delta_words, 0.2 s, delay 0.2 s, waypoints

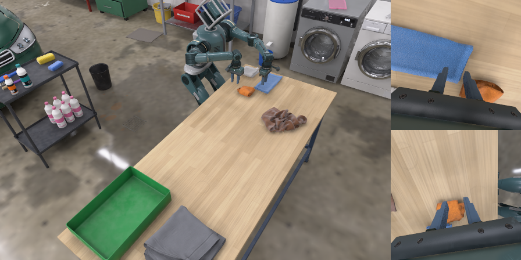R 234 1202 1737, 1 100 -1, -81 1 59, 34. L 465 1278 1825, -1 100 0, -59 0 -81, 34. Base. Camera 1350, -3 69 72, 100 4 0

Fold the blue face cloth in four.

R near 1 L left 6 down 10 near 5 tipaway 0 open 3 B500499500
